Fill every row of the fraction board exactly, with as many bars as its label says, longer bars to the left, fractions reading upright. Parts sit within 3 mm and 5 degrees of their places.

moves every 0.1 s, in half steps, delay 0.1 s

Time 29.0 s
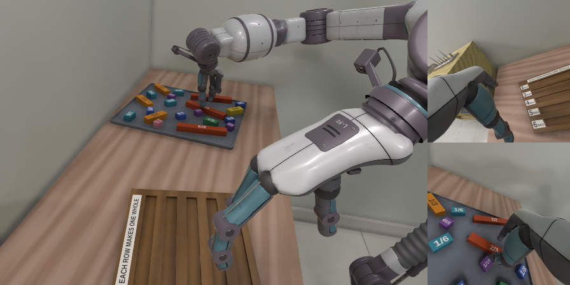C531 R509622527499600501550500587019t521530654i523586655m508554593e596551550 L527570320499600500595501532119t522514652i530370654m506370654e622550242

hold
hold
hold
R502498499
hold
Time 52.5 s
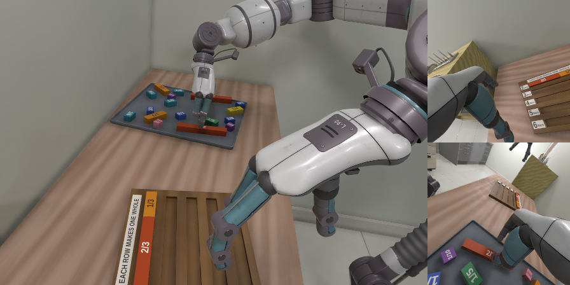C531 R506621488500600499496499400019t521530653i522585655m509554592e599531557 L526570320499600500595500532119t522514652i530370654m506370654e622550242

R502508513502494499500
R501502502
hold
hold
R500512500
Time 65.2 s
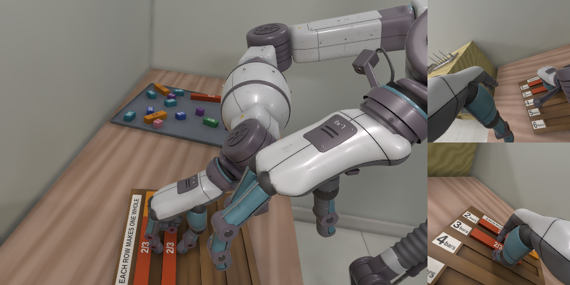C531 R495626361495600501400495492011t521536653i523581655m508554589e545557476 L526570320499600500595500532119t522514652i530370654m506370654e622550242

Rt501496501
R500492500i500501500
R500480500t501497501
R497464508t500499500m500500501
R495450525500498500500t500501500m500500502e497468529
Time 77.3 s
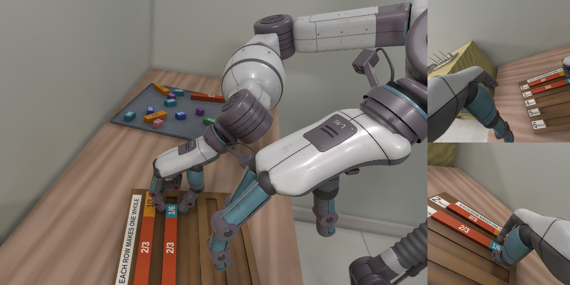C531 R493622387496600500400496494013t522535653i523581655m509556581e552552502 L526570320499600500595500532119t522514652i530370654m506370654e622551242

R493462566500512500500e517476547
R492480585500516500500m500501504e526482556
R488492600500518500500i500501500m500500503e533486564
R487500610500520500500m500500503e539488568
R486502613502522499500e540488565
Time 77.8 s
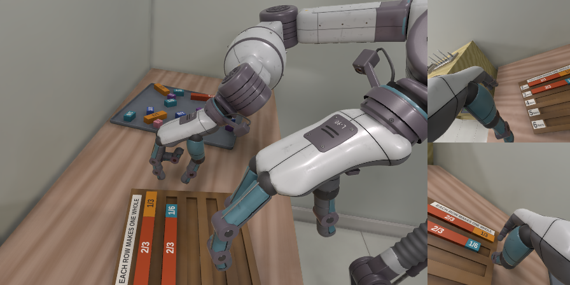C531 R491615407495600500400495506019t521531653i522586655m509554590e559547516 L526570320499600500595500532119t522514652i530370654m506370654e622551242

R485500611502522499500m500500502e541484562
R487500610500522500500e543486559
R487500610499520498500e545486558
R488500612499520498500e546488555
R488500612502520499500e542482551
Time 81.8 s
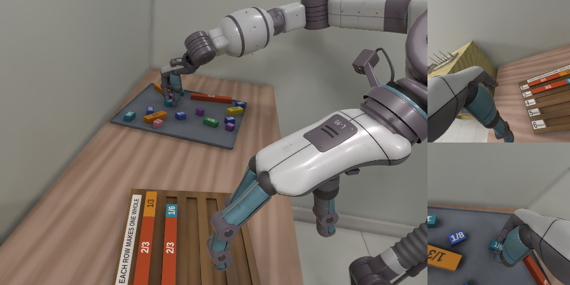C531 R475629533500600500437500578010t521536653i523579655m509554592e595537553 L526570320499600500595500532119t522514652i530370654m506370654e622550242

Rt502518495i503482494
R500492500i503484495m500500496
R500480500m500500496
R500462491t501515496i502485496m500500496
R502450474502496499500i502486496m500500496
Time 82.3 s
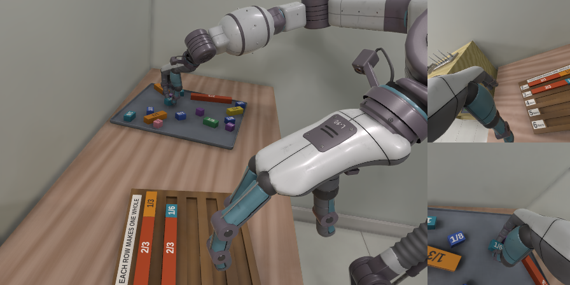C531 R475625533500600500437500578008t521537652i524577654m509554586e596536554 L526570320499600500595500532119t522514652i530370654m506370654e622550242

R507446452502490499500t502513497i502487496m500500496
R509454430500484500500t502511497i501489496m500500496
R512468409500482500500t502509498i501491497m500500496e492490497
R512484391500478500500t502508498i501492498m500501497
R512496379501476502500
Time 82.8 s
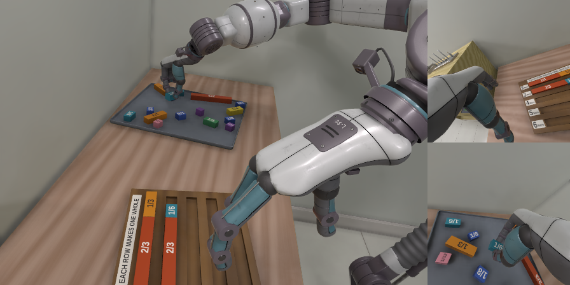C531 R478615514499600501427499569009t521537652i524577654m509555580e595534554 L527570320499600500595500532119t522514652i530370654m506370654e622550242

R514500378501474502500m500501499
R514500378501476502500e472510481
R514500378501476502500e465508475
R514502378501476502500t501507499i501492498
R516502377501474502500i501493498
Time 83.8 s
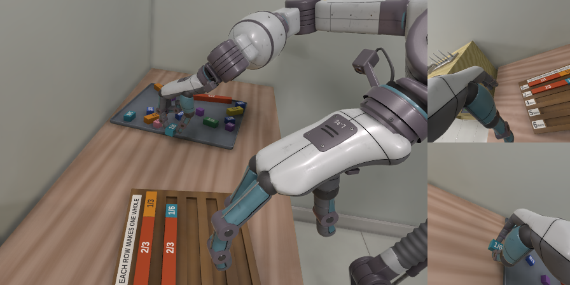C531 R485615453493600503406493532010t522537653i523578655m509556579e577542539 L526570320499600500595500532119t522514652i530370654m506370654e622550242

R515500380501474506500i501493498e456520453
R517502379501476506500t501507499e454522449
R515500380500476509500t501508499e457520446
R516498377500476509500t501509498i501491498e457520443
R517500379500474509500i501492498e458520440
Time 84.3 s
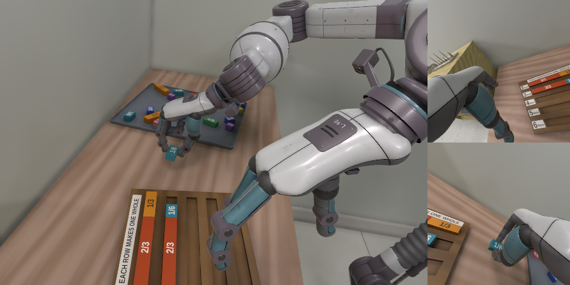C531 R489615423486599502402486511009t522537653i523577655m509556579e566547526 L526570320499600500595501532119t522514652i530370654m506370654e622550242

R516508386499476507500t501507498i501493498e461524441
R513516397499478507500t501505499i501495499e467524445
R511522416499482507500t501504499m500500501e475524452
R509524439498488505500i500496499m500500502e484522463
R506518463497492504500t500503499m500499503
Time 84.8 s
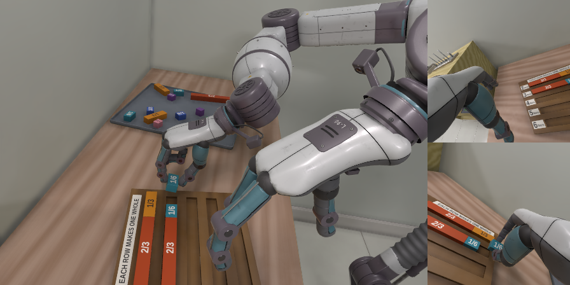C531 R492619399480598499402480495010t522537653i524578655m509556579e558552513 L526570320499600500595500532119t522514652i530370654m506370654e622550242

R503510485i500496499m500499503
R501502497m500500503
Rt500505499
Rt501506499i501494499m499500500
R500502500m500500498
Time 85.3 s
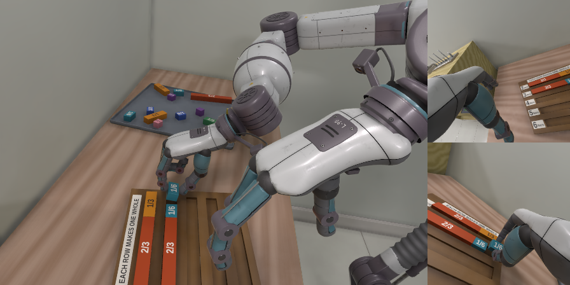C531 R492620397480598498402479493009t522537653i523578655m509555583e558554512 L526570320499600500595500532119t522514652i530370654m506370654e622550242

R498508501501500502500
R499516503t500504499i500495498
R499520503t500503500i500497499m500500501
R500516500t500502500i500498500m500500502
R502510495t500504499m500500503
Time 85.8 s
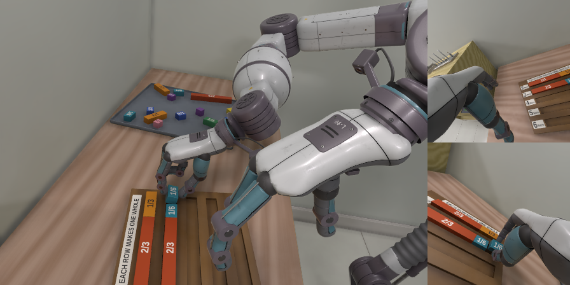C531 R492623398479598498403479493010t522536653i523578655m509555582e559556512 L526570320499600500595500532119t522514652i530370654m506370654e622551242

R502504490t500503499i500497499m500500503
R501506493t500502500i500497499m500500503
R501508497t500501500i500498499m500500503
R503508501m500499503
R503504501t500501500i500499500
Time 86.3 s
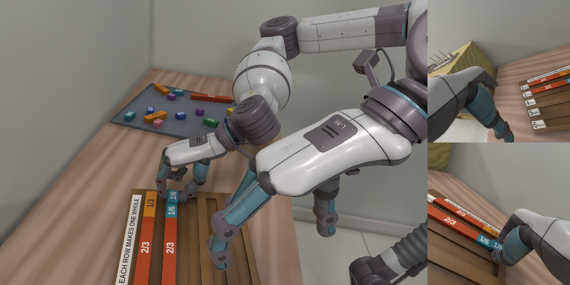C531 R492625396479598498403479493010t521536653i523578655m509554587e558557511 L526570320499600500595500532119t522514652i530370654m506370654e622551242

R503502501499500498500m499500502
R503502501500500496500m499500502
R497504499501500488500m500500502e491486496
R491506500503500479500i500499500
R488506499503500476500i500499500m500500499
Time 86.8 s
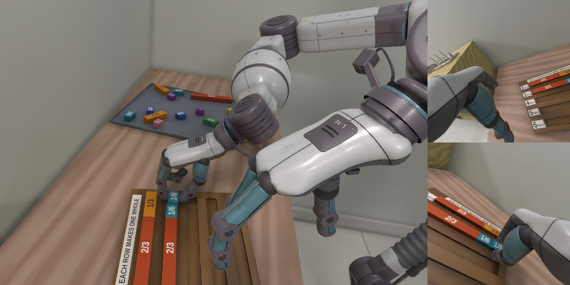C531 R492626397486599499401486493010t521536653i523579655m509554590e557555510 L527570320499600500595501532119t522514652i530370654m506370654e622551242

R490506498503500479500t500499500i500500499
R496504500500500487500i500501500
R498502501t501498500
Rt501498500i500502500
Rt500495500i499503500
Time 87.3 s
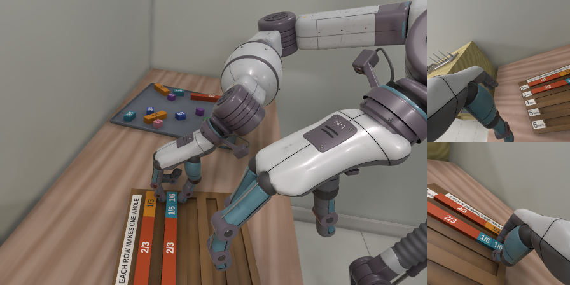C531 R492626397497600499400497493011t521535653i523580655m508554589e556553508 L526570320499600500595500532119t522514652i530370654m506370654e622551242

Rt500494500
Rt500494500
R498494501
R498480501t500497501i500501500
R500462509501498502500t500500501i500502500m500500501
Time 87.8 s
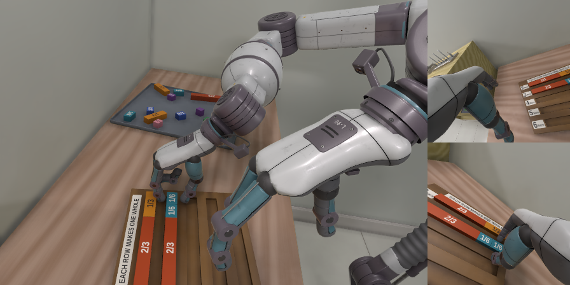C531 R492625397497600499400497493020t521529653i523583655m508554589e556553509 L526570320499600500595500532119t522514652i530370654m506370654e622551242

R503450523500494500500t500503500i500501499m500500502e508466529
R507452544500488500500t500504499m500500503e520460553
R509464565500482500500m500500503e536460571
R514482585500476500500t500502500e553468587
R514490603499472498500i500499500e568466598
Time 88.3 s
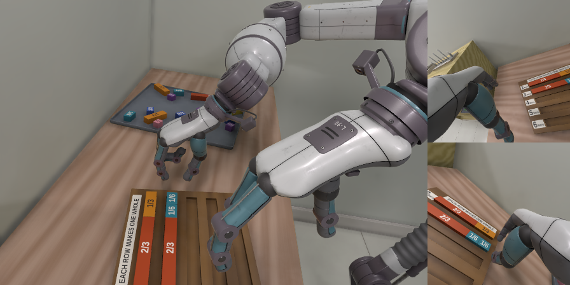C531 R493615409496600499402496481016t521532653i523584655m509554592e562544522 L526570320499600500595500532119t522514652i530370654m506370654e622550242

R516498611499470498500i500499500e578466600
R513500614499468498500e582464595
R513498613499468498500e581460584
R515502613499470498500e583462579
R515500613499470498500e583462570
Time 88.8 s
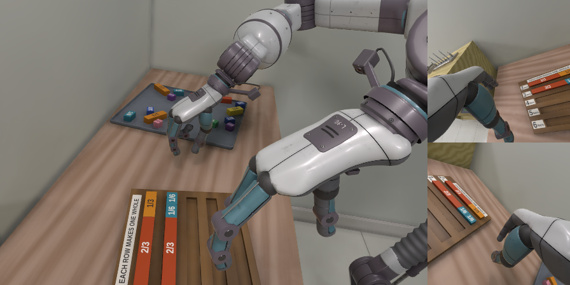C531 R497615436497600498410496456015t521533653i523583655m509554592e582535545 L526570320499600500595501532119t522514652i530370654m506370654e622550242

R515502613499470498500e581468562
R513498614499468498500e576466553
R515502613499468498500e570470545
R514500612500470500500
R514502612501470497500
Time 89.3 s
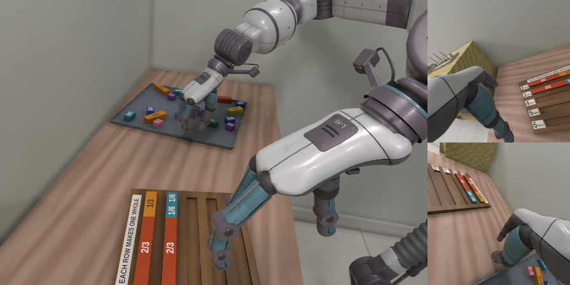C531 R501615464497600498425496434015t521533653i523583655m509554592e601528558 L526570320499600500595500532119t522514652i530370654m506370654e622550242

R514500612501468497500
R514500612501468497500
R516500611502468499500
R514500612501468497500
R514500612501468497500
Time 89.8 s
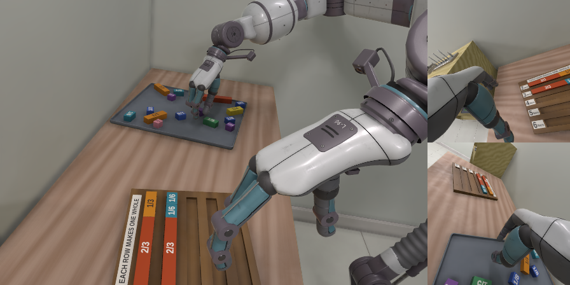C531 R505615492498600498445497416015t521533653i523583655m509554592e613526563 L526570320499600500595500532119t522514652i530370654m506370654e622550242

R514502612501468497500
R514500612502468499500
R516502611502470499500
R516500611502470499500
R516502611503468496500e492496497
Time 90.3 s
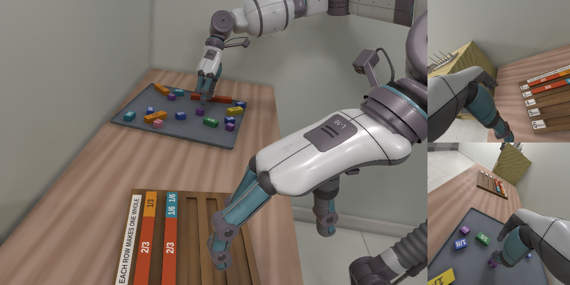C531 R508615520499600498469497405015t521533653i523583655m509554592e617525565 L526570320499600500595500532119t522514652i530370654m506370654e622550242

R514506612503468496500
R512514611504468498500
R513524605504470498500
R512530595504472498500
R512530577504478498500
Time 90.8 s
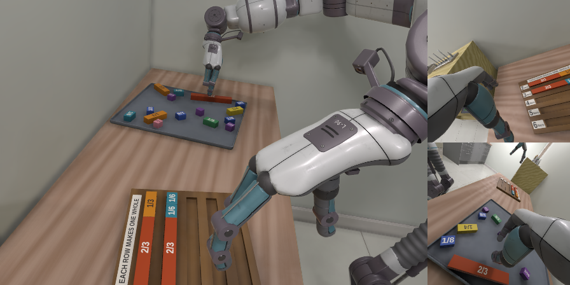C531 R512618547499600498494498400015t521533653i523583655m509554592e612527563 L526570320499600500595501532119t522514652i530370654m506370654e622551242

R509528556505484497500
R505520536504490498500
hold
hold
hold
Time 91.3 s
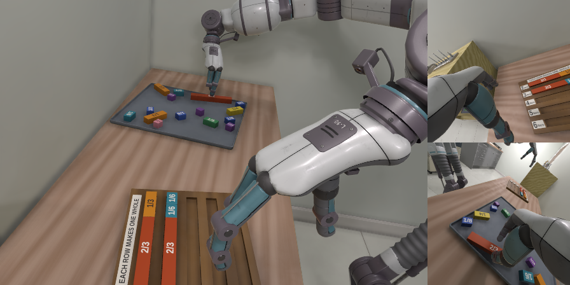C531 R513622555500600499502499400015t521533653i523583655m509554592e609529561 L526570320499600500595500532119t522514652i530370654m506370654e622551242

hold
R502512499502498499500
R503522501
R503528501
R500524500
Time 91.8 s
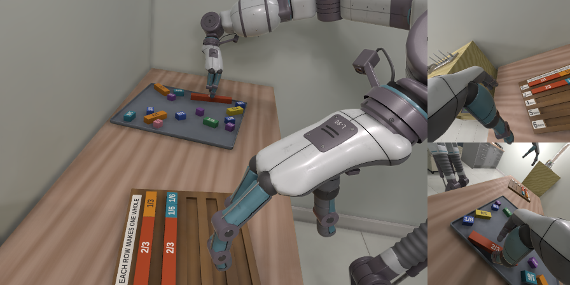C531 R513626555500600500503500400015t521533653i523583655m509554592e608530561 L526570320499600500595500532119t522514652i530370654m506370654e622551242

R500518500
R500512500t500502500
R500506500t500504500i500496500
Rt500504500
R500502500t500501500i500499500
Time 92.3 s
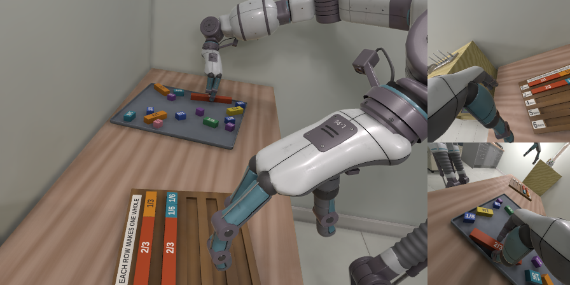C531 R513629555500600500503500400011t522536653i523581655m509554592e607532560 L526570320499600500595500532119t522514652i530370654m506370654e622551242

Rt500506499i500495499m500500499
Rt501512497i502490497m500500496
Rt501515496i502486496
Ri502488497m500500496
R500492500t501511497i501489497m500500496
R500478500i501490497m500500496e504486503
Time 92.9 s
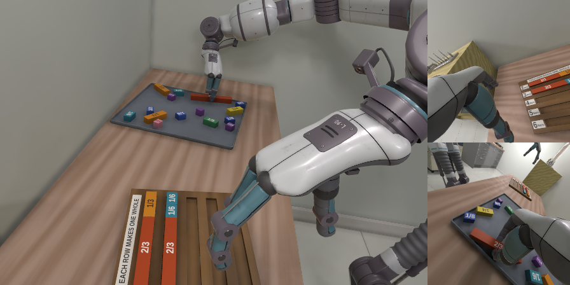C531 R513629555500600500503500400007t521539653i523579654m509554588e607532560 L526570320499600500595500532119t522514652i530370654m506370654e622551242

R500462491502502499500t501510498i501491498m500500496
R499448476500506500500t501509498i501492498m500500496
R501448453500510500500t501508498m500500496
R499452431500516500500t501506498i501493498m500500497
R497466410500520500500t501505499i501495499m500501497
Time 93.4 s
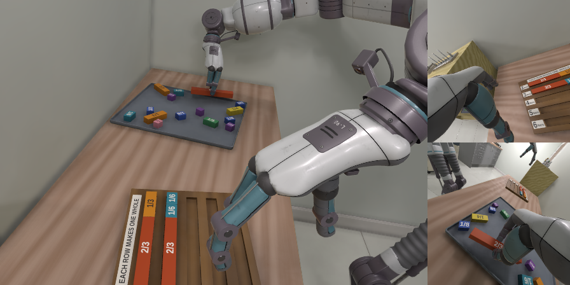C531 R513619549500600501498501400007t521539653i523579654m509554581e613526563 L526570320499600500595500532119t522514652i530370654m506370654e622550242

R495480393498524501500t501505499
R495492386498526501500m500501499
R497500380497528499500
R497500380496528500500
R497502380496526502500
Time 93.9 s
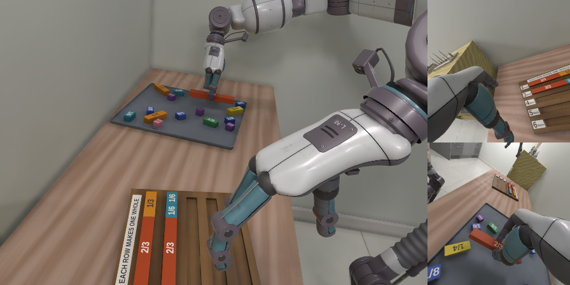C531 R512615522501600501477501403009t522538653i524580655m509555579e618525565 L526570320499600500595500532119t522514652i530370654m506370654e622550242

R495500381496526502500t500504499i500496499m500500501
R495500381496528502500e490494498
R495500381496528502500m500500502
R495500377497528504500t501504499
R497498371496528505500t501505499i501495499
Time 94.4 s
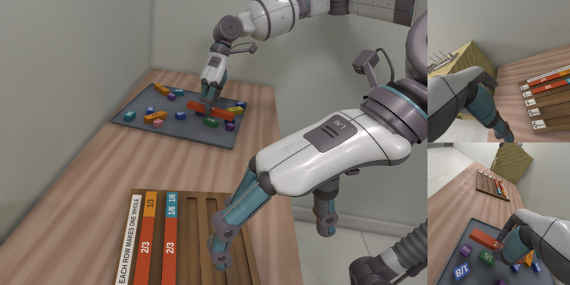C531 R511615492500600499455499411009t521538653i523580655m509555580e614525564 L526570320499600500595500532119t522514652i530370654m506370654e622551242

R497502380495528503500
R495502381496528502500
R495502381497526504500
R495500381497526504500
R497500380496526505500e438518467
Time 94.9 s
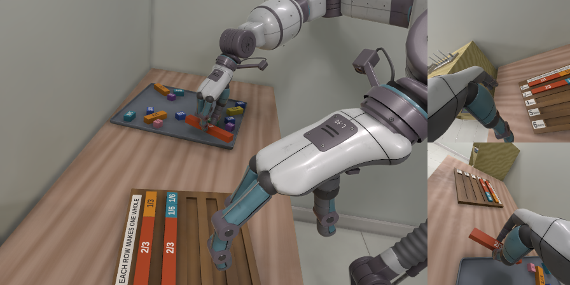C531 R510615462498600497436496424009t522538653i524580655m509555581e604528559 L526570320499600500595500532119t522514652i530370654m506370654e622551242

R496500378496528505500e433522462
R495500381496528506500
R495502381496528506500
R495502381496528506500
R497502380496528506500e420550431
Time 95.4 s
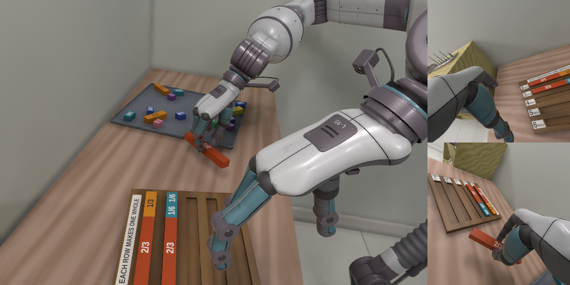C531 R509615432494600495420492441009t522538653i524580655m509555581e586537548 L526570320500600500595500532119t522514652i530370654m506370654e622550242

R497500380498528505500
R497500380498528505500
R497502380498528505500
R495504381499526507500t501504499i500496499m500500501e422556392
R497504380499526507500e424552382
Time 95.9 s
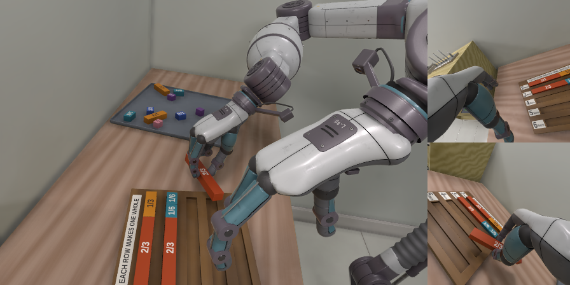C531 R509615403488599494409487461009t522538653i524580655m509555581e567551525 L526570320499600500595500532119t522514652i530370654m506370654e622550242

R497500380499528507500e429550374
R499502379499528507500e436552366
R497508385499526507500t501505499i501495499e447548365
R498520395499524507500e460546372
R498526418501520506500e474540392
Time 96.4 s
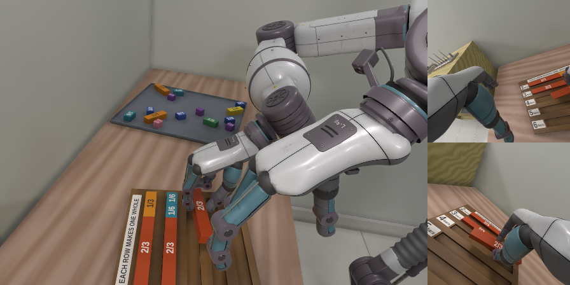C531 R508616374482598496403481483009t522538653i523580655m509555582e552562494 L526570320499600500595500532119t522514652i530370654m506370654e622550242

R500526439503514505500e485532418
R499520462502508504500e494520449
R501512484e497512477
Re500504496
hold
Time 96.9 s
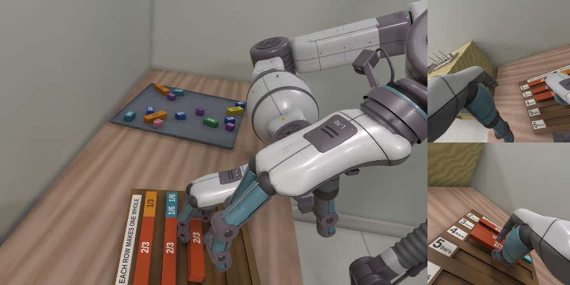C531 R507620362479598498403479492009t522538653i524580655m509555582e550567482 L526570320499600500595500532119t522514652i530370654m506370654e622551242

Rt500504499
R500502500i500496499
R500508500499500503500
R500514500500500504500
R500520500
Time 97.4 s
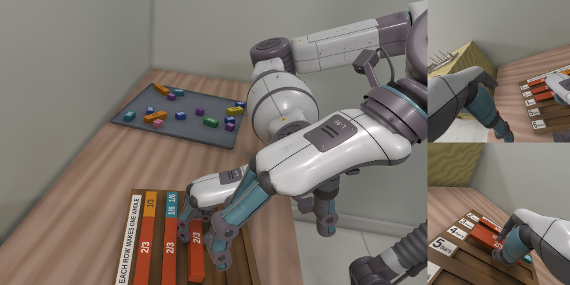C531 R507621362478597498403477491009t522538653i523580655m509555582e551568482 L526570320499600500595500532119t522514652i530370654m506370654e622550242

R500518500
R500516500
R502512499
R504508498
R505504497
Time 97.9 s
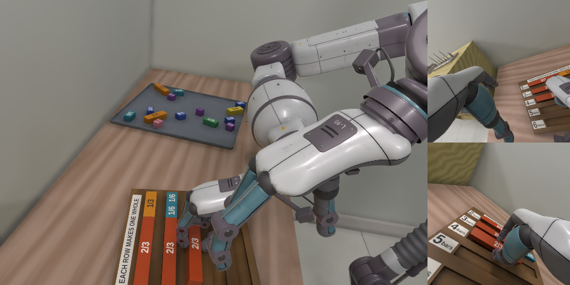C531 R507625362477597498403477491009t522538653i523580655m509555582e552570482 L526570320499600500595500532119t522514652i530370654m506370654e622550242

R505502497499500498500e496494497
R504502498500500496500
R497502499503500487500t501504499i501494499
R493504499503500479500i501495499
R490504498502500477500t500501500i500498500
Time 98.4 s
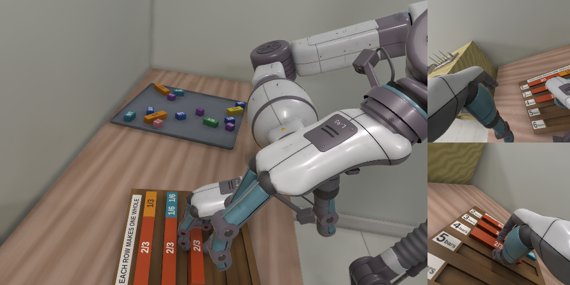C531 R508626362482598499402482491008t522539653i523580655m509555582e551568481 L526570320499600500595500532119t522514652i530370654m506370654e622550242

R490504498501500479500t500499500i500500499
R493502499500500487500t500499500i500501500
Rt500498500
R500500500t500498500i500501500
Rt500497500i499502500
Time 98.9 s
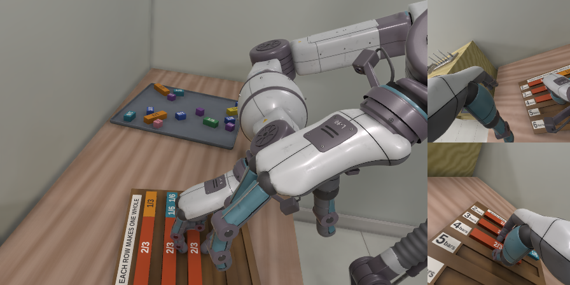C531 R507626362495600499401495491011t521537653i523582655m509555582e550568480 L526570320499600500595500532119t522514652i530370654m506370654e622550242

hold
R500494500t501498500i500501500
R500480500t501498500i500499500
R497462508t500498500m500500502e491476509
R492450524m500501504
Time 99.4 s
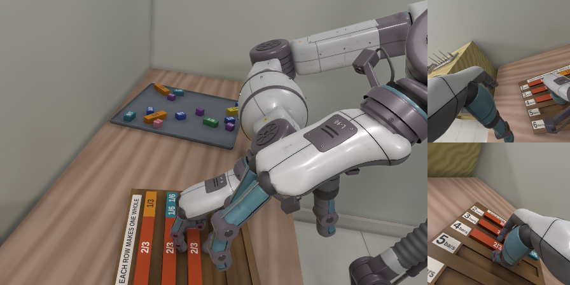C531 R507624362494600499401494491015t522534653i523583655m509555582e549566481 L526570320499600500595500532119t522514652i530370654m506370654e622550242

R485450546t500497500i500503500m500499508
R480464566502498499500
R473480588m500499505e518472579
R468492604t500499500m500500503e527472592
R465498612m500500503e535474599
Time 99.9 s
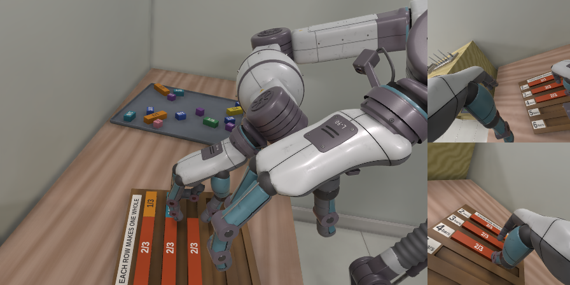C531 R502615377494600500401494490019t522531653i523586655m509554590e552559497 L526570320499600500595500532119t522514652i530370654m506370654e622550242

R464502615e540478596
R466502614500498500500e543476593
R465500612e545474589
R463498613499498498500e549472583
R463498613e549472578
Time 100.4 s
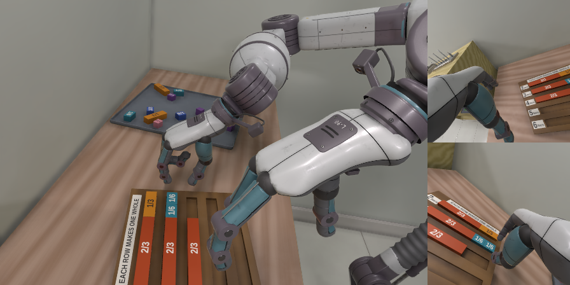C531 R493615405494600500401494489019t522531653i523586655m509554593e563553520 L526570320499600500595500532119t522514652i530370654m506370654e622551242

R464500615e551472573
R466504614e550474567
R464498615500500500500e550470562
R466500614501498497500e547472557
R466500614e547474552
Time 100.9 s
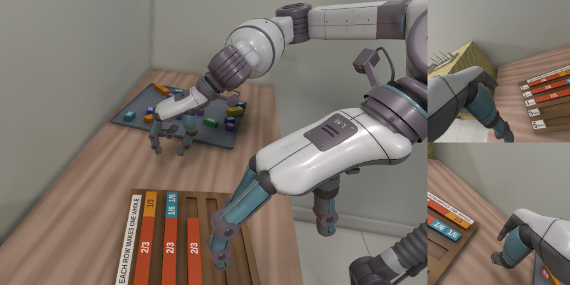C531 R484615433495600500401495489019t522531653i523586655m509554593e575546536 L526570320499600500595500532119t522514652i530370654m506370654e622550242

R463498613e544476547
R463500613e541476542
R463500613499500498500e539478536
R463498613499498498500e537478533
R466498614e532480528
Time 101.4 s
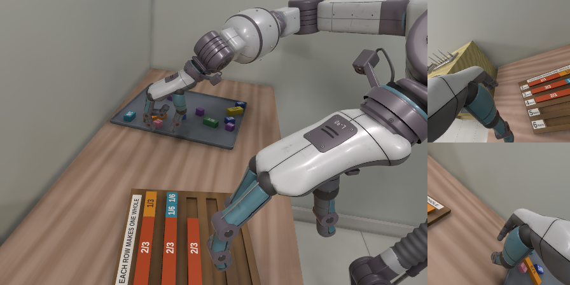C531 R475615461497600499401497488019t522531653i523586655m509554593e585540546 L526570320499600500595501532119t522514652i530370654m506370654e622550242

R466502614e528482524
R465500612501500497500
R463504613
R464512615501498497500
R468522608
